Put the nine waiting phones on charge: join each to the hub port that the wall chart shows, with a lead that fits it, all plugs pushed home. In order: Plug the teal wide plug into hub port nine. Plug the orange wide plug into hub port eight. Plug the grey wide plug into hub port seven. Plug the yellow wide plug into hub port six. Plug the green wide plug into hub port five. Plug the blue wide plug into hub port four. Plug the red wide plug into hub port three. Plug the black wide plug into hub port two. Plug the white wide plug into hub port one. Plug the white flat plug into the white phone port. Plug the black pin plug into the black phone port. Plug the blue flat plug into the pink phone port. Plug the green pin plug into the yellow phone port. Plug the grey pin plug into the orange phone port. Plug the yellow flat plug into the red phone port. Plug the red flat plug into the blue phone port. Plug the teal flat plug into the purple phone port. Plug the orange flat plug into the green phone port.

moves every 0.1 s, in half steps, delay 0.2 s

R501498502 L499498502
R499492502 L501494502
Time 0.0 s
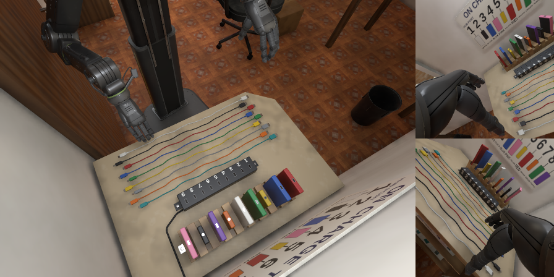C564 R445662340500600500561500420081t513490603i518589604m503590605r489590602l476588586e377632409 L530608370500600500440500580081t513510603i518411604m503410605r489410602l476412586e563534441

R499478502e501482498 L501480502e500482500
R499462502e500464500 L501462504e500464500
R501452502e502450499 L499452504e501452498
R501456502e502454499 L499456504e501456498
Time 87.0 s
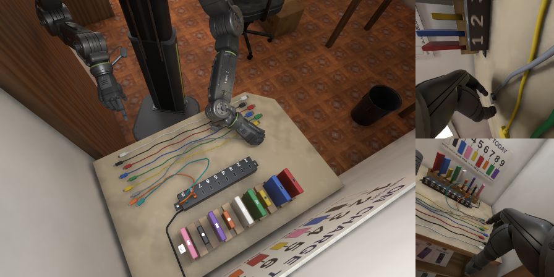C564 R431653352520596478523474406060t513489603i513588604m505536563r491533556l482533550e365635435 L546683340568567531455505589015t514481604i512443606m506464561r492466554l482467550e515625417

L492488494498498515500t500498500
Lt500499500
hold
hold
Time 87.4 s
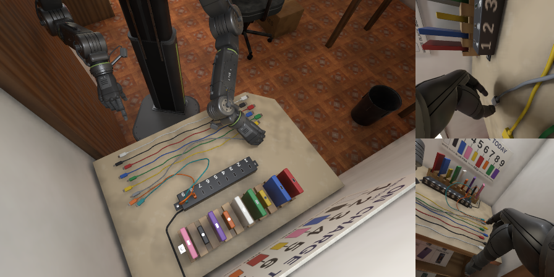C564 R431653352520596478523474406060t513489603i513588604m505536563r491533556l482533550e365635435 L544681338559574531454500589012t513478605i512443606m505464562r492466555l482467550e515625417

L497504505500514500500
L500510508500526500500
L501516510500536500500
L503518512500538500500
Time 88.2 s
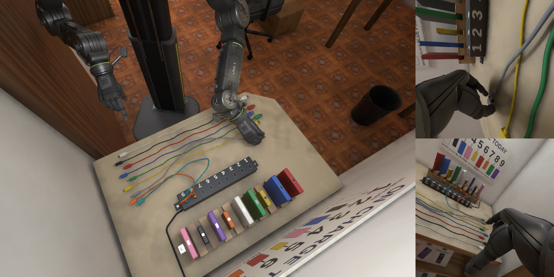C564 R431653352520596478523474406060t513489603i513588604m505536563r491533556l482533550e365635435 L545685339565574516476499597012t513478605i512443606m505464562r492466555l482467550e520623423

Lt501497500i501504500
L499508502500500500500t501495500i501506500
Lt501495500i501507500
Lt501494500i501508500
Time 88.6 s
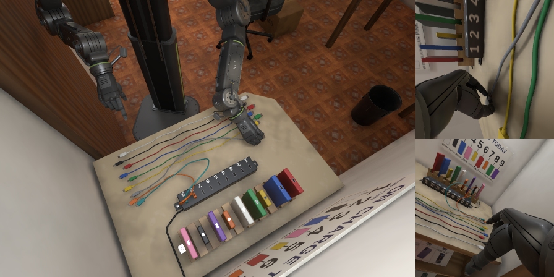C564 R431652352520595478523474406060t513489603i513588604m505536563r491533556l482533550e365635435 L545686339566574513480500598011t512477605i512443606m505464562r492466555l482467550e522622425

Lt501495500i502509499
Lt501494500i502511499
Lt501497499i502510498
Lt501492497i502514495m500500498r500500499l500500499
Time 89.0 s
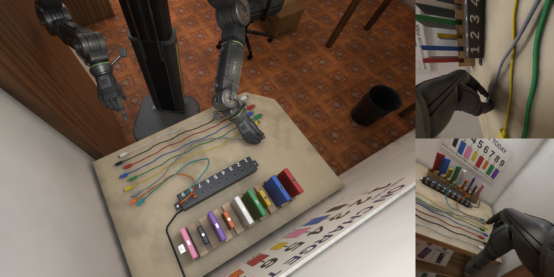C564 R431653352520595478523474406060t513489603i513588604m505536563r491533556l482533550e365635435 L545685339566574512481501598005t512472605i512446607m505464563r492466555l482467550e521623425

Lt502488495i503518493m500500497r500500497l500500498
hold
L500508506i503519494m500500497l501500498
L500502506m500500497r500500498l501499498
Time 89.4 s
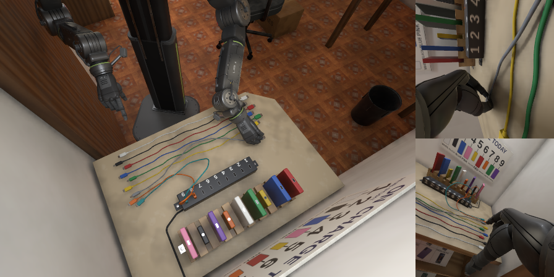C564 R431653352520595478523474406060t513489603i513588604m505536563r491533556l482533550e365635435 L545685339566574512481501598003t512470604i512447607m505464560r492466553l482467548e521623425

L500494506r500500498
L501480504m500500497r500500498l500500498
L501468504
L499470502t500491498i502512496m500500497r499500498l500500498
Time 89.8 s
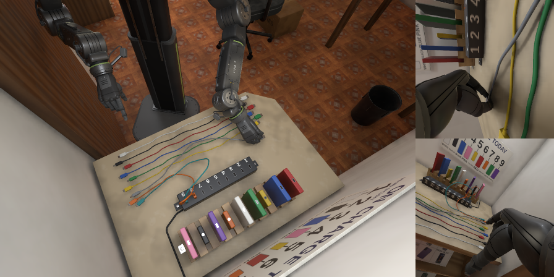C564 R431653352520596478523474406060t513489603i513588604m505536563r491533556l482533550e365635435 L545685339566574513481500598003t513472604i513448607m505464557r492466551l483466546e522623425

L497482503t500494499i501509498r499499498
Lt500493498m500499499r500499499l500499499
Lt501491498m500499501r500499500l500499500
Lr500499501
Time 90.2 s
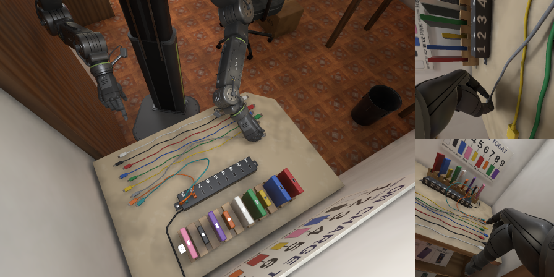C564 R431652352520595478523474406060t513489603i513588604m505536563r491533556l482533550e365635435 L545681339566574513480500598005t512474605i513450607m505463554r492466549l482466544e523621426

hold
L501488496498500507500
L502472485492498517500
L503458474489496528500
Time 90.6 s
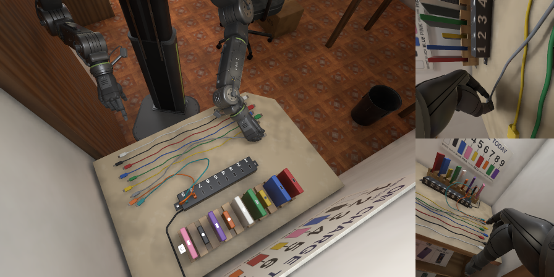C564 R431653352520596478523474406060t513489603i513588604m505536563r491533556l482533550e365635435 L545681339566574513480500598005t512473605i513449607m505462555r492465549l482466544e523621426

L502452464485494535500
L503454458484492540500
L501458452483492542500
L501462452483492542500
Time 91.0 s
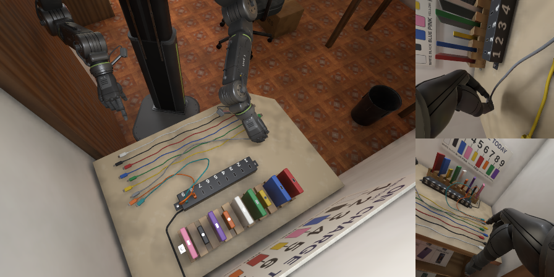C564 R431653352520596478523474406060t513489603i513588604m505536563r491533556l482533550e365635435 L545675334553585510478502597005t512473605i513449607m505462555r492465550l482466544e526619425

L501466450483494542500
L499470451483494542500
L495474452485494542500
L491474453483492542500t502490497i501509497l500500501
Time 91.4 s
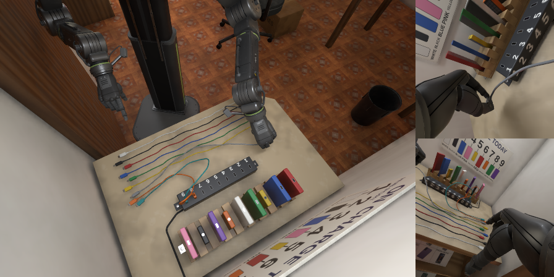C564 R431653352520596478523474406060t513489603i513588604m505536563r491533556l482533550e365635435 L545670325530595503472505596005t512473605i513449607m505462555r492465550l482466544e528617421

L487476454483492542500t502489496i502511496r500500499
L481478455483492542500t502490497i501509497m500500499l500500499e500492471
L476482457483494542500t501492498i501508498l500500499
L468484459483494542500m500501500
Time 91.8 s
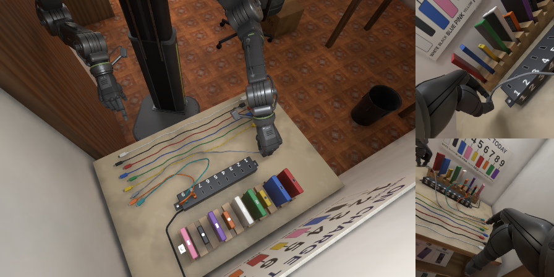C564 R431653352520596478523474406060t513489603i513588604m505536563r491533556l482533550e365635435 L543666317505600495467506594005t512473605i513449606m505462556r492465549l482466545e529616416

L460486461483492542500t501490498i501510497r500500501l500500501
L451488466485492542500t501492498i501509497
L443490466482492540500
L433496469482494540500m500500501
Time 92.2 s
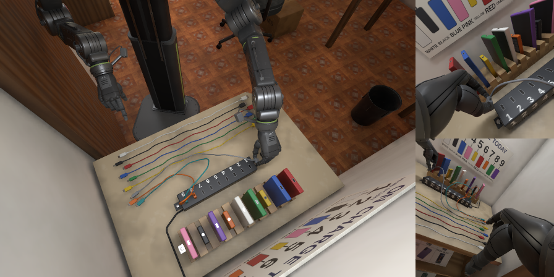C564 R431653352520596478523474406060t513489603i513588604m505536563r491533556l482533550e365635435 L536664309481597486461506592005t513473605i513449607m505463555r492465549l482466545e528615411

L429496468483494542500
L422498468485492542500
L415498464485492542500
L406500460484492540500
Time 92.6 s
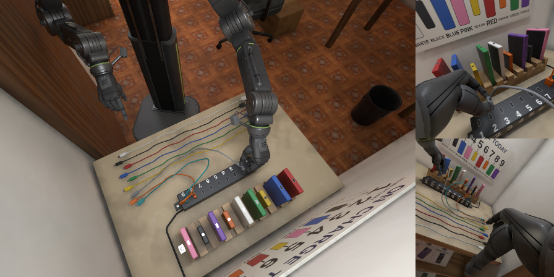C564 R431653352520596478523474406060t513489603i513588604m505536563r491533556l482533550e365635436 L525663303459588476457504590005t513473605i513449606m506463556r492465550l482466545e523618409

L400502453485494535500
L399506451487496528500
L406512454491496521500
L425520463494498514500t501490497
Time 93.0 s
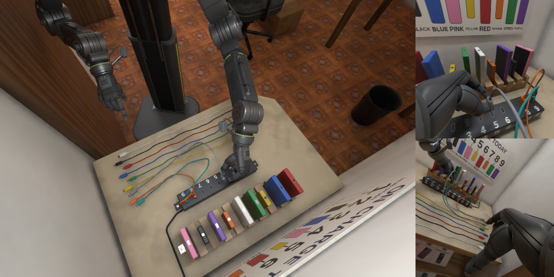C564 R431653352520596478523474406060t513489603i513588604m505536563r491533556l482533550e365635436 L509663295441574467452501588005t513473605i513449606m506463556r492465550l482466545e514623405

L449530475t502488497i502510497m500500499r500500499
L470528488t502487496i502512496m500499498l501500499
L486518496i502513496m500500498r500499498
Lt501491497i501510497m500500498l500500498
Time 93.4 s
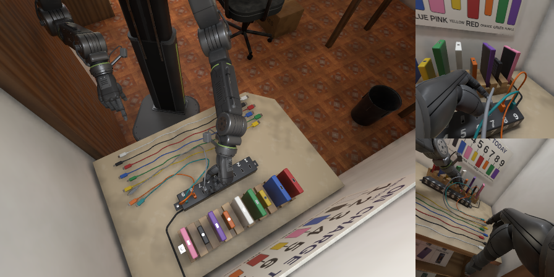C564 R431653352520596478523474406060t513489603i513588604m505536563r491533556l482533550e365635436 L496667289436568464451500587004t513473605i513449606m506463556r492465549l482466545e505624399

Lt501493498i501508498m500500499l500500499
Lt501492498m500500501r500500501l500500501
hold
Lm500500502r500501502
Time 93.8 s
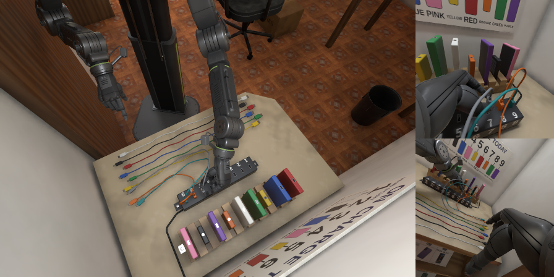C564 R431653352520596478523474406060t513489603i513588604m505536563r491533556l482533550e365635436 L495669288436568464451500587005t513473605i513449606m506463554r492464548l482466543e504624397

L499500502
L499502504501506496500
L499506504500512494500
L499508504
L499508504501504496500
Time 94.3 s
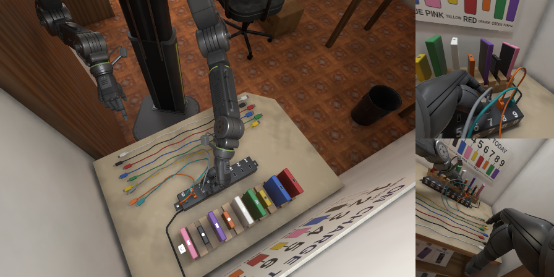C564 R431653352520596478523474406060t513489603i513588604m505536563r491533556l482533550e365635436 L495669288436569465452500588005t513473605i513449607m506463556r492465550l482466545e504624397

L497504505501490498500
L495504505502482499500
L497504503500492500500t500491497i502510497
L498504501500510500500t500490497i502511497
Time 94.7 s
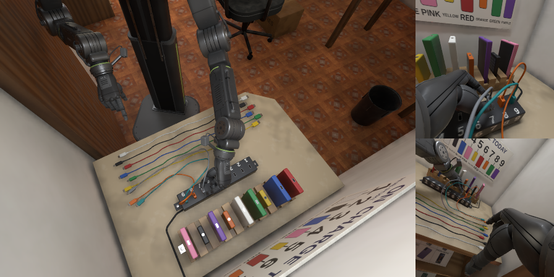C564 R431653352520596478523474406060t513489603i513588604m505536563r491533556l482533550e365635436 L496671289437570466453501588005t513473605i513449607m506463556r492465550l482466545e504624396

L502504499500526500500t500489496i502512496m500500499r500499499l500500499
L501502498500530500500t500488496i501513496m500500498r500499498
L500502500500512500500t500487496i502514496
L497502503500492500500t500486496i502515495m500500498r499499498l500499499
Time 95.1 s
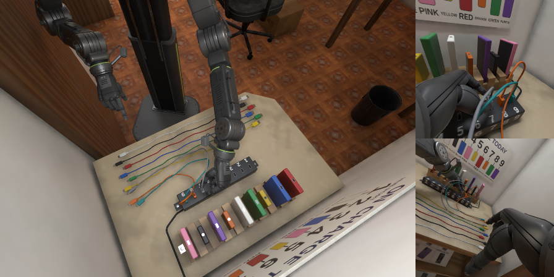C564 R431653352520595478523474406060t513489603i513588604m505536563r491533556l482533550e365635435 L495671288436570469458501591004t513473605i513449606m506463556r492465549l482466544e505623395

L496502507500486500500
hold
L497502503
hold
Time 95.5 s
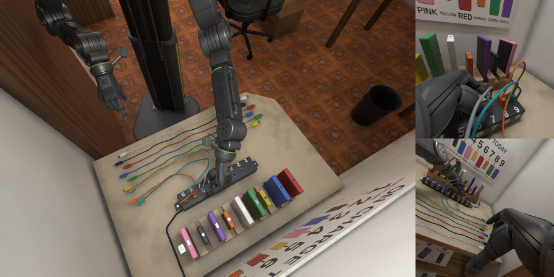C564 R431653352520595478523474406060t513489603i513588604m505536563r491533556l482533550e365635435 L496671289436570469457501590004t513473605i513449606m506463553r491464547l481465543e506622395

hold
L497502503
hold
L495502505500494500500t501476490i504522490r500501500
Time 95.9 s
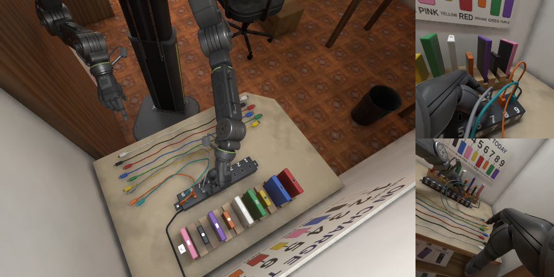C564 R431653352520596478523474406060t513489603i513588604m505536563r491533556l482533550e365635435 L496671288436570468456501590004t513473605i513450606m506463553r491464547l481465543e506622395

L493504506500482500500t504466482i507532482l501501500
L493506506500478500500t504464480i507534480
L491508507e489512513
L493510506498492499500t504466481i507535479r500499500
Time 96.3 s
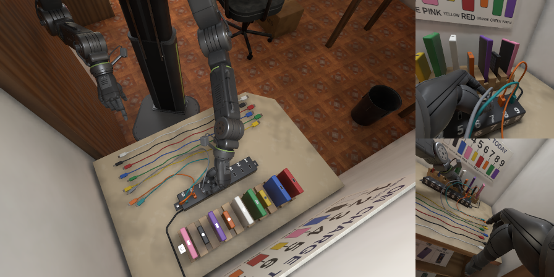C564 R431653352520596478523474406060t513489603i513588604m505536563r491533556l482533550e365635435 L495671289438570465452501587003t513472604i514450606m506463553r491464547l482465543e505623396

L493514506495498497500l500499500
L497516505497500497500
L499516504502500499500
L499516502507500502500
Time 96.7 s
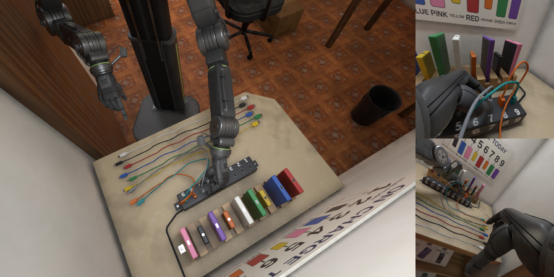C564 R431652352520595478523474406060t513489603i513588604m505536563r491533556l482533550e365635435 L495672289440569460447503585003t513471604i514449606m506463553r491464547l482465543e504625398

L496516501512500505500
L494514500
L492514502504500499500
L493514504499500496500t501468483i507537478r500500499
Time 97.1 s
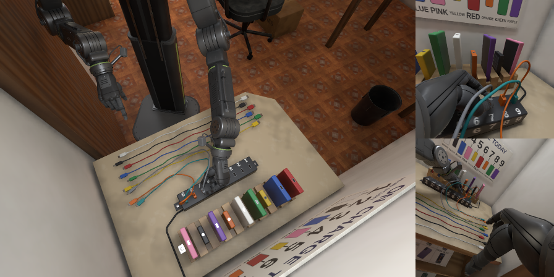C564 R431652352520595478523474406060t513489603i513588604m505536563r491533556l482533550e365635435 L495673289439570462447500585002t515470604i514449606m506463553r491464547l482465543e504624398

L495510504497500497500
hold
hold
hold
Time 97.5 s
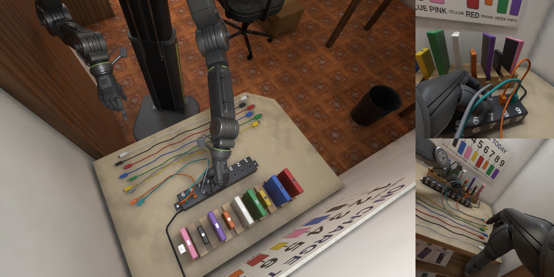C564 R431652352520595478523474406060t513489603i513588604m505536563r491533556l482533550e365635435 L495673289440570461447502585002t514470604i513449606m506463553r491464547l482465543e504625398

hold
L497504503t501470485i506534481m500499499
L499498502t500479491i504525489
Lt500492498i501509498m500501500
Lt501500500i500499500m500501501
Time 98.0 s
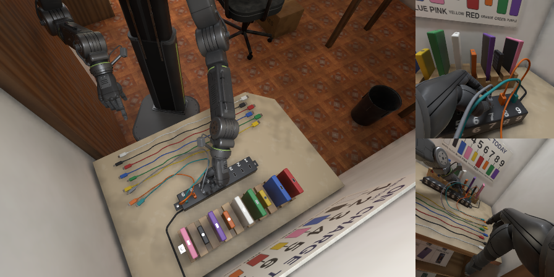C564 R431652352520595478523474406060t513489603i513588604m505536563r491533556l482533550e365635435 L495673289440570461447502585003t514470604i514449606m506462553r491464547l482465543e504625398

Lt501501500i500499500
Lt500501499i500498499
Lt500502499i500498499
Lt500505499i500495499m500500501r500501501l500501501
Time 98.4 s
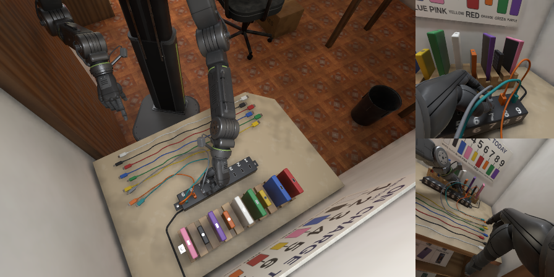C564 R431653352520596478523474406060t513489603i513588604m505536563r491533556l482533550e365635435 L495673289440570462447501585006t514473605i513447607m506463553r491464547l482465543e504625398

Lt499507500i499494499m500501504
Lt499505501i499497500m500500505r500502505l500501502
Lt499502501m500500505r500501503l501501505
L499496502i500501500m500500505r500501506l501501504
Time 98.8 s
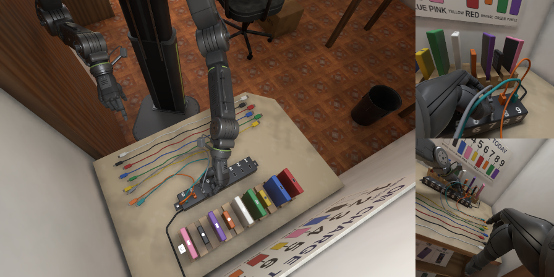C564 R431653352520596478523474406060t513489603i513588604m505536563r491533556l482533550e365635435 L495673289440570462447501585012t514477604i513442605m506463555r491465548l481465544e504625398

L501490504
L506482507l500500501
L513472511r500500502l500500501
L517462518499500498500t500499500i500501500l500501502
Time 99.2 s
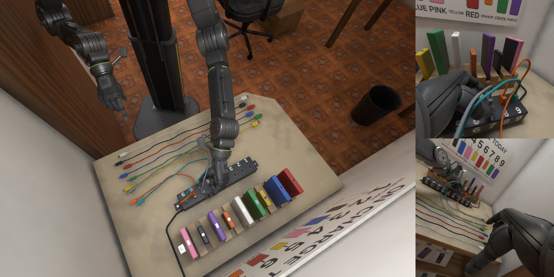C564 R431653352520596478523474406060t513489603i513588604m505536563r491533556l482533550e365635435 L495673289440570462447501585015t513479605i513442605m506464561r492466554l482467548e504625398

L509460533498502486500t500495499i501505499r500499500l500501501
L498462546498502469500t500499500i500502500r500500501
L493476556496502457500t500496499i500504499r500500499
L494492562495500454500t499501500i499499500r500501500
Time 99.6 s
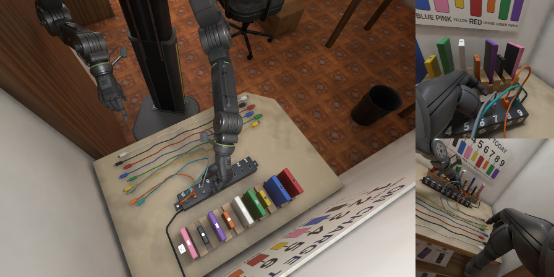C564 R431653352520596478523474406060t513489603i513588604m505536563r491533556l482533550e365635435 L498668291442571462447502585012t513478604i513443605m506464562r492466555l482467550e506626402

L499512563493498452500
L506524565493498452500
L515532568495498454500
L522532573502496454500r500499500
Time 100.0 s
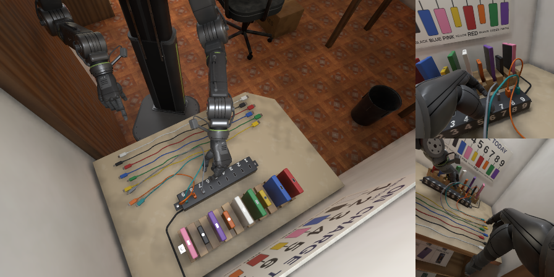C564 R431653352520596478523474406060t513489603i513588604m505536563r491533556l482533550e365635435 L498666301461583460450518585010t513477604i513445605m506464562r492467555l482468550e503630413

L534528576508496454500
L540524578515494456500
L551518577522492459500
L555514576527490461500
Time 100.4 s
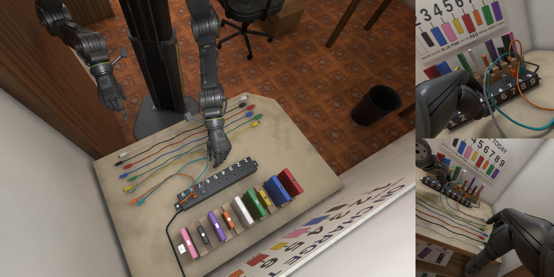C564 R431653352520596478523474406060t513489603i513588604m505536563r491533556l482533550e365635435 L503672312485590459455531584011t512477604i512444605m506464562r492466555l482468550e497634425

L560508575531490462500
L562506574533488464500
L566502573535488468500
L566500571535488469500
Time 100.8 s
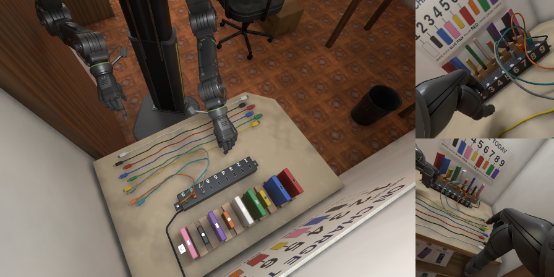C564 R431653352520596478523474406060t513489603i513588604m505536563r491533556l482533550e365635435 L513674325509595471458530586011t512477604i512444605m506464562r492466555l482468550e496634433

L564502567537488469500e525492514
L564504565537486469500
L563506561537486469500
L559508556537488469500
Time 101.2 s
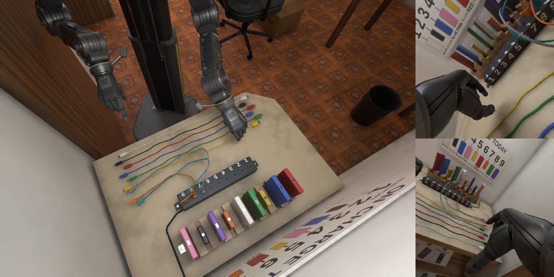C564 R431653352520595478523474406060t513489603i513588604m505536563r491533556l482533550e365635435 L525675338528596491457521588011t512477604i512444605m506464562r492466555l482468550e499633437

L554512551537488469500
L548520545537490469500
L540526532538490471500
L531532521534492474500
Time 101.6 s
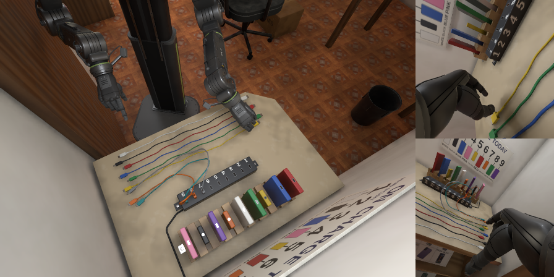C564 R431653352520596478523474406060t513489603i513588604m505536563r491533556l482533550e365635435 L536676348545588513454510588011t512477604i512444605m506464562r492466555l482468550e502632438

L517524510524494481500
hold
hold
hold
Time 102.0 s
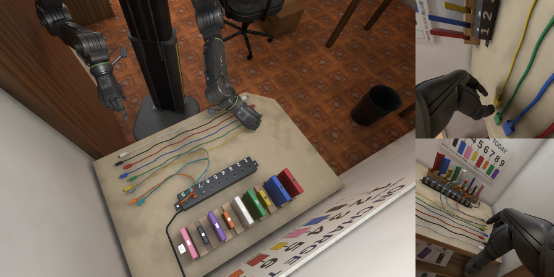C564 R431653352520596478523474406060t513489603i513588604m505536563r491533556l482533550e365635435 L542681352557576532450501587011t512477604i512444605m506464562r492466555l482468550e502632433

hold
L499498502
L499506502
L501518502
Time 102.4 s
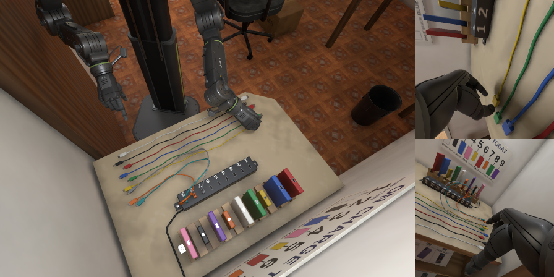C564 R431653352520595478523474406060t513489603i513588604m505536563r491533556l482533550e365635435 L543681353558574533450500587011t512477604i512444605m506464562r492466555l482468550e502633432

L501528504500502500500
L499528504
L499522504
L499510502500500500500
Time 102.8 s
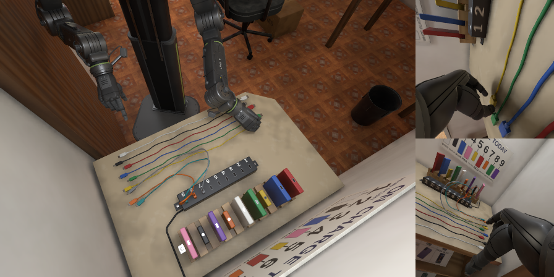C564 R431653352520596478523474406060t513489603i513588604m505536563r491533556l482533550e365635435 L543684353558574533450500587011t512477604i512444605m506464562r492466555l482468550e501633432

hold
L499506502t501496501i500503501
hold
Lt501495500i500505500
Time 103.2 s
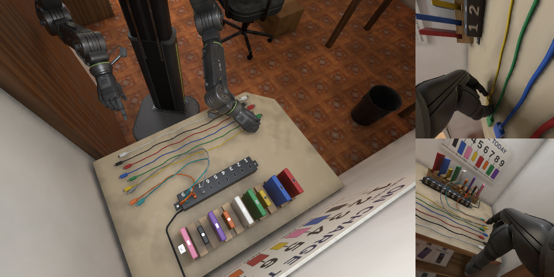C564 R431653352520595478523474406060t513489603i513588604m505536563r491533556l482533550e365635435 L543686353559574533450501587011t511477604i512444605m506464562r492466555l482468550e501633431

Lt501493500i501507500
Li501508499
Lt501494499i501509499
Li501508497
